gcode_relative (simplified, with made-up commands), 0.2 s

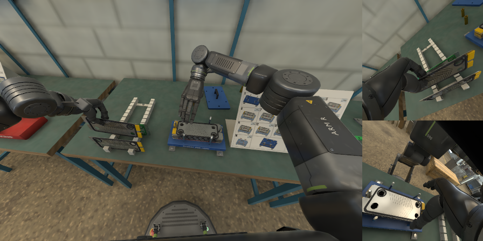R 462 -75 170, -12 6 -99, -92 36 13, 96, tips 15 -17 121, 21 107 124, 4 111 123, -12 112 119, -28 109 99. L 426 298 173, 0 -1 -100, -99 15 0, 0, tips 15 -40 124, 25 -53 126, 7 -54 125, -10 -41 57, -22 -41 52. Base. Head -3 46. Camera 89 -1 539, 67 -3 -74, -5 -100 0

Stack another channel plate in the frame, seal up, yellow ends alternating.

T1 G91 G1 X6.9 Y17.2 Z19.5 A6.5 B4.8 C-12.1 S96.0
T2 G91 G1 X3.7 Y-12.4 Z27.6 A-1.4 B2.6 C6.0 S0.0
T2 M100 (ring) -0.3 -1.2 -1.0
